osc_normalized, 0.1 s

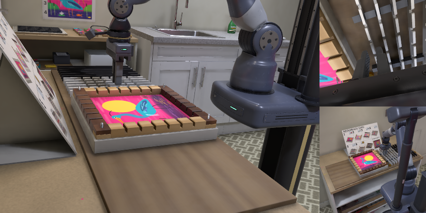R 521 -66 69, -1 0 -100, 7 -100 0, 16. Base. Camera 740 858 329, -35 -87 -34, -94 34 9

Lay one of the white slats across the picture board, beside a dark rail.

[0.002, -0.002, -0.023, 0.000, 0.000, 0.000, 0.71, 0.000, 0.000, 0.000]
